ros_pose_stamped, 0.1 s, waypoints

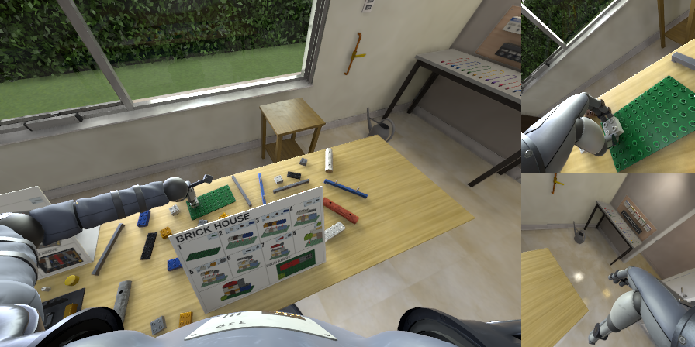R 477 -698 487, 0 0 -100, 69 -72 0, 96, tips 15 -12 123, 21 106 124, 4 106 125, -13 107 122, -28 104 102. L 509 279 32, -10 -6 -99, -89 -45 12, 25, tips 15 -26 124, 23 -66 125, 6 -66 125, -10 -43 56, -22 -42 51. Base. Head 0 52. Camera 125 0 697, 62 0 -78, 0 -100 0
right_pose: {position: {x: 0.4766, y: -0.6977, z: 0.4868}, orientation: {x: 0.928, y: 0.374, z: -0.001, w: 0.002}}
right_gripper: {position: 0.0960}
right_thumb: {thumb_x: 0.0150, thumb_y: -0.0120, thumb_z: 0.1231}
right_index: {index_x: 0.0211, index_y: 0.1057, index_z: 0.1242}
right_middle: {middle_x: 0.0040, middle_y: 0.1062, middle_z: 0.1253}
right_ring: {ring_x: -0.0125, ring_y: 0.1067, ring_z: 0.1216}
right_little: {little_x: -0.0281, little_y: 0.1044, little_z: 0.1022}
left_pose: {position: {x: 0.5085, y: 0.2793, z: 0.0316}, orientation: {x: 0.851, y: -0.522, z: -0.028, w: 0.052}}
left_gripper: {position: 0.0251}
left_thumb: {thumb_x: 0.0152, thumb_y: -0.0263, thumb_z: 0.1241}
left_index: {index_x: 0.0233, index_y: -0.0663, index_z: 0.1252}
left_middle: {middle_x: 0.0058, middle_y: -0.0663, middle_z: 0.1246}
left_ring: {ring_x: -0.0098, ring_y: -0.0432, ring_z: 0.0560}
left_little: {little_x: -0.0220, little_y: -0.0419, little_z: 0.0506}
base: {forward: 0.0000, left: 0.0000, turn_left: 0.000}
head: {pan: 0.001, tilt: 0.900}

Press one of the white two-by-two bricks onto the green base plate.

right_pose: {position: {x: 0.4778, y: -0.6977, z: 0.4868}, orientation: {x: 0.925, y: 0.380, z: 0.002, w: 0.001}}
left_pose: {position: {x: 0.5053, y: 0.2771, z: 0.0267}, orientation: {x: 0.852, y: -0.523, z: 0.001, w: 0.008}}
left_gripper: {position: 0.0103}
left_thumb: {thumb_x: 0.0194, thumb_y: -0.0673, thumb_z: 0.1051}
left_index: {index_x: 0.0208, index_y: -0.0450, index_z: 0.1172}
left_middle: {middle_x: 0.0053, middle_y: -0.0478, middle_z: 0.1161}
left_ring: {ring_x: -0.0100, ring_y: -0.0426, ring_z: 0.0558}
left_little: {little_x: -0.0216, little_y: -0.0419, little_z: 0.0505}
base: {forward: 0.0000, left: 0.0000, turn_left: 0.001}
